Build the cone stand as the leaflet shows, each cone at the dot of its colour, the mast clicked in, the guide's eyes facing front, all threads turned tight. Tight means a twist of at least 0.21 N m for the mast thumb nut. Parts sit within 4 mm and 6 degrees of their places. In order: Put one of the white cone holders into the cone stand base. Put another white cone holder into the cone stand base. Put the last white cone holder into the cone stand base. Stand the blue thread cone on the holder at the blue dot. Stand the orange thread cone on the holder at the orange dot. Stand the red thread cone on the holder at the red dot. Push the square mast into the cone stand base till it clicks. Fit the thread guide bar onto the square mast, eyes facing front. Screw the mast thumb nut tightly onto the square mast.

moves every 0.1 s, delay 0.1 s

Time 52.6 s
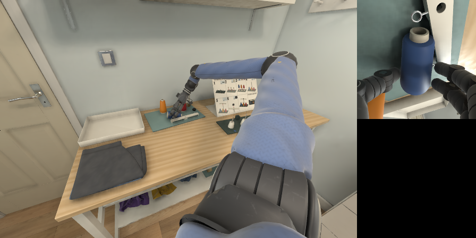C534 R491624457444578472510473404052t500463677i515539679m485536678e607529392 E448533

Rt500499500m500499500
Rt500499500i500494500
Ri500493500
hold
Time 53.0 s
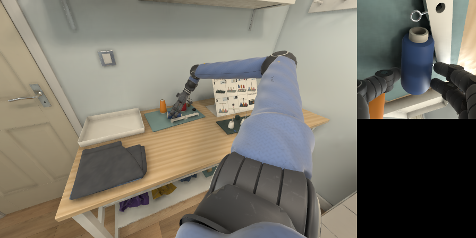C534 R491624457444578472510473404051t500462677i515537679m485535678e607529392 E448533

Ri500493499
Ri500493499
Ri500493499
Ri500498500
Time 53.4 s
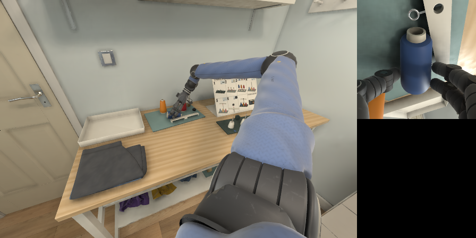C534 R491624457444578472510473404049t500462677i515533678m485535678e607529392 E448533

Rt500508498i500495499m500494499
Rt500516496i500489497m500488497
Rt500521494i500484495m500483496
R501497498
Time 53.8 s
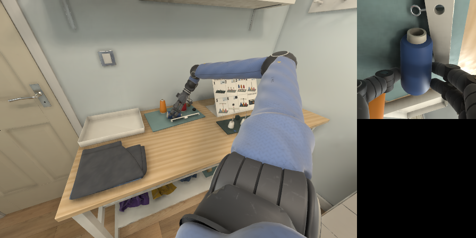C534 R491624457444578472510473404046t500465676i515532678m485534678e607529392 E448533

R501488498i500484496m500483496
R501478498t500520494m500484496e497494500
R506472495500500499500e503499498
R512471492
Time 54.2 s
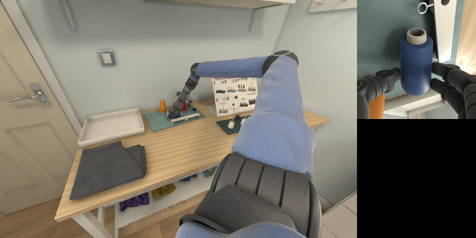C534 R491619457444578472510473404045t500465676i515531678m485533678e609529390 E448533

R517477490500500499500
R520483489500499498500e509489491
R521487489501499497500e507478489
R522487489501499496500e505468487
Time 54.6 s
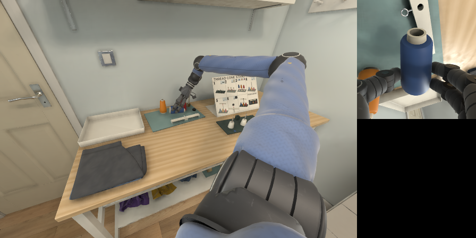C534 R498611453446579473510474404045t500465676i515531678m485533678e615525386 E448533

R530486486503498490500e498454485
R539486485506497483500e489441484
R540485484507497478500
R537486485507497476500
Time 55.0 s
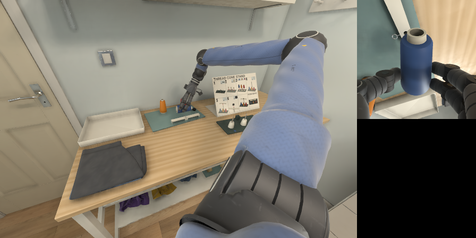C534 R513606448461589477508478403045t500465676i515531678m485533678e613502378 E448533

R533489487507496475500
R532491489507496475500
R530491489507496475500
R529491488507496475500
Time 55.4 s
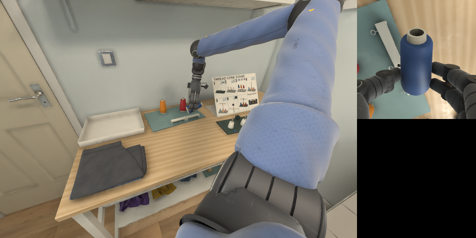C534 R528603443496599486507486401045t500465676i515531678m485533678e598480373 E448533

R528491488507496475500
R529492489507496475500
R529492489506496475500
R529492489506496475500
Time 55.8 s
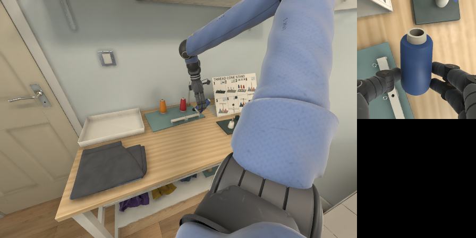C534 R541600439531595497509494401045t500465676i515531678m485533678e580465370 E448533

R529493489506497475500
R531494488506497475500
R534494487505497474500
R536493487505497475500
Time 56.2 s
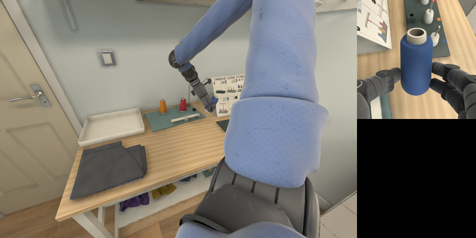C534 R556597435562578507512499401045t500465676i515531678m485533678e559458372 E448533

R539493486505497476500
R543494484504497477500e451505512
R546498484503498484500e460502506
R544502485502499492500e489502503
